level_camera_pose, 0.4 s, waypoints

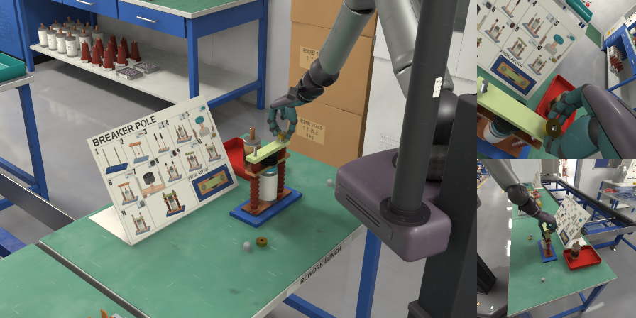R 129 739 1505, 0 100 0, -76 0 65, 23, tips 15 26 124, 24 64 125, 6 64 125, -10 43 56, -22 42 51. Camera 1756, 0 48 88, 100 -1 0
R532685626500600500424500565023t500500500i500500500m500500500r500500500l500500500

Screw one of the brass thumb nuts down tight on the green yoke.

R532686626500600500424500565035t501494500i500507500m500507500r500498504l500499504
